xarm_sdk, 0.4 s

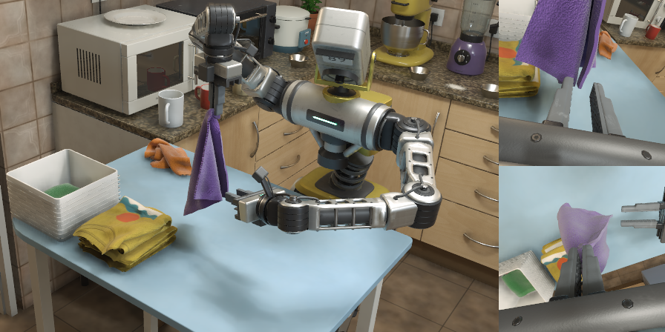R 449 -100 346, 0 0 -100, 14 99 0, 4. L 483 -5 166, -26 -93 -25, -96 27 0, 22. Base. Camera 1507 774 906, -72 -52 -46, -61 79 6
right.set_servo_cartesian([449.1, -100.5, 345.7, -179.9, 0.0, 171.9])
right.set_gripper_position(30)
left.set_servo_cartesian([482.7, -4.9, 166.3, -179.7, -75.8, -106.1])
left.set_gripper_position(167)
base.move(0.0, 0.0, 0.0)

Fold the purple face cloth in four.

right.set_servo_cartesian([448.9, -100.6, 346.1, -179.9, 0.0, 172.1])
right.set_gripper_position(0)
left.set_servo_cartesian([479.8, -22.0, 162.5, -179.7, -75.8, -106.1])
left.set_gripper_position(120)
base.move(-0.1, 0.1, 0.0)
